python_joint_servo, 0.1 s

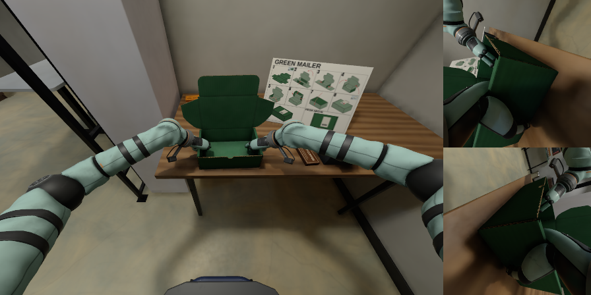R joints 76 58 -71 90 95 -42 -34, 622 -146 800, 43 -8 -90, 13 99 -2, 10, tips 11 28 103, 17 46 105, 3 56 104. L joints 67 43 -51 85 87 -59 -31, 625 81 798, 43 6 -90, -8 100 3, 6, tips 12 -24 103, 17 -42 105, 3 -44 104. Torso joints 165. Base. Head 0 34. Camera 201 0 1278, 68 0 -74, 0 -100 0
right.servo_j([1.327, 1.012, -1.233, 1.571, 1.666, -0.726, -0.595])
right.gripper.move(0.010)
right.move_thumb(0.011, 0.028, 0.103)
right.move_index(0.017, 0.046, 0.105)
right.move_middle(0.003, 0.056, 0.104)
left.servo_j([1.175, 0.745, -0.896, 1.488, 1.523, -1.038, -0.537])
left.gripper.move(0.006)
left.move_thumb(0.012, -0.024, 0.103)
left.move_index(0.017, -0.042, 0.105)
left.move_middle(0.003, -0.044, 0.104)
torso.move(0.165)
base.move(0.000, 0.000, 0.000)
head.move(-0.002, 0.595)

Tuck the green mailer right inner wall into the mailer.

right.servo_j([1.329, 0.988, -1.222, 1.485, 1.706, -0.735, -0.651])
right.gripper.move(0.000)
right.move_thumb(0.013, 0.035, 0.101)
right.move_index(0.017, 0.039, 0.103)
right.move_middle(0.004, 0.056, 0.104)
left.servo_j([1.223, 0.665, -0.898, 1.337, 1.570, -1.041, -0.638])
left.gripper.move(0.000)
left.move_thumb(0.013, -0.033, 0.101)
left.move_index(0.017, -0.035, 0.102)
left.move_middle(0.003, -0.044, 0.103)
